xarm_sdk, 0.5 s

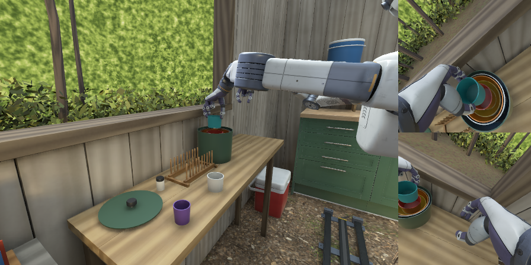R 631 -262 286, 1 26 -97, 100 0 1, 38, tips 15 21 125, 24 73 126, 6 73 125, -10 41 66, -21 39 60. L 689 -27 222, 0 1 -100, -100 8 0, 65, tips 15 -8 124, 24 -88 125, 6 -88 125, -10 -42 56, -22 -41 51. Base. Camera 227 785 362, 55 -80 -24, -82 -57 0
right.set_servo_cartesian([631.2, -262.5, 285.9, 179.7, -14.9, 90.0])
right.set_gripper_position(332)
right.move_thumb(15.1, 20.7, 124.6)
right.move_index(23.5, 73.3, 125.8)
right.move_middle(6.5, 73.2, 125.4)
right.move_ring(-9.7, 40.6, 65.9)
right.move_little(-21.4, 39.2, 59.7)
left.set_servo_cartesian([688.7, -27.0, 222.4, 179.9, 0.3, -94.8])
left.set_gripper_position(575)
left.move_thumb(14.7, -7.9, 124.1)
left.move_index(23.6, -87.9, 125.3)
left.move_middle(5.7, -87.7, 124.9)
left.move_ring(-10.1, -42.1, 56.3)
left.move_little(-21.8, -41.5, 51.4)
base.move(0.0, 0.0, 0.0)

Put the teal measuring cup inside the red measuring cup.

right.set_servo_cartesian([631.2, -263.0, 285.9, 179.7, -14.9, 90.0])
right.move_thumb(15.2, 20.5, 124.6)
right.move_index(23.5, 73.1, 125.8)
right.move_middle(6.4, 73.5, 126.0)
right.move_little(-21.2, 39.2, 59.8)
left.set_servo_cartesian([687.4, -27.4, 201.4, 179.9, 0.3, -94.8])
left.set_gripper_position(446)
left.move_thumb(15.6, -22.7, 123.1)
left.move_index(22.8, -79.2, 125.3)
left.move_middle(5.8, -80.1, 124.0)
left.move_ring(-10.5, -41.6, 56.8)
left.move_little(-21.2, -40.6, 52.1)
base.move(0.0, -0.1, 0.0)
